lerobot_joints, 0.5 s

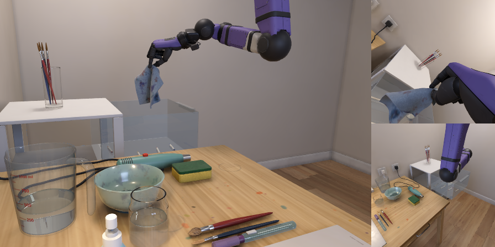R joints -6 -20 129 -67 -36 3, 264 261 278, 36 32 -88, 21 89 41, 0, tips 8 48 120, 17 60 122, 6 37 76, -8 29 63, -17 31 56. Torso joints 517. Camera -819 601 327, 89 -39 -23, -40 -92 2
{"j1.pos": -5.8, "j2.pos": -19.7, "j3.pos": 128.9, "j4.pos": -66.7, "j5.pos": -36.3, "j6.pos": 3.1, "grip.pos": 0, "thumb_x.pos": 8.3, "thumb_y.pos": 47.7, "thumb_z.pos": 119.9, "index_x.pos": 17.4, "index_y.pos": 59.6, "index_z.pos": 121.8, "middle_x.pos": 6.1, "middle_y.pos": 37.1, "middle_z.pos": 76.1, "ring_x.pos": -7.6, "ring_y.pos": 28.9, "ring_z.pos": 63.4, "little_x.pos": -17.1, "little_y.pos": 30.9, "little_z.pos": 56.0, "t1.pos": 516.9}

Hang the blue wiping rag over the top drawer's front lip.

{"j1.pos": 2.5, "j2.pos": -17.8, "j3.pos": 123.4, "j4.pos": -56.6, "j5.pos": -41.5, "j6.pos": -8.5, "grip.pos": 1, "thumb_x.pos": 23.4, "thumb_y.pos": 89.8, "thumb_z.pos": 87.8, "index_x.pos": 25.4, "index_y.pos": 16.6, "index_z.pos": 95.8, "middle_x.pos": 6.9, "middle_y.pos": 35.7, "middle_z.pos": 74.7, "ring_x.pos": -7.7, "ring_y.pos": 28.7, "ring_z.pos": 62.1, "little_x.pos": -16.4, "little_y.pos": 30.9, "little_z.pos": 57.0, "t1.pos": 516.9}
